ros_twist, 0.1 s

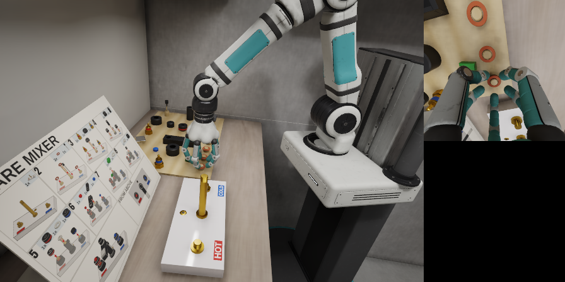R 474 -33 43, 0 0 -100, -13 99 0, 40, tips 0 -28 147, 27 -9 146, 17 23 147, -17 23 147, -27 -9 146. Base. Camera 577 654 501, -17 -86 -48, -99 15 7

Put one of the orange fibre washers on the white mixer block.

twist: {linear: {x: -0.001, y: 0.001, z: -0.045}, angular: {x: 0.00, y: 0.00, z: 0.00}}
gripper: {position: 0.029}
thumb: {thumb_x: 0.000, thumb_y: 0.000, thumb_z: 0.000}
index: {index_x: 0.000, index_y: 0.000, index_z: 0.000}
middle: {middle_x: 0.000, middle_y: 0.000, middle_z: 0.000}
ring: {ring_x: 0.000, ring_y: 0.000, ring_z: 0.000}
little: {little_x: 0.000, little_y: 0.000, little_z: 0.000}
cmd_vel: {linear: {x: 0.000, y: 0.000}, angular: {z: 0.00}}
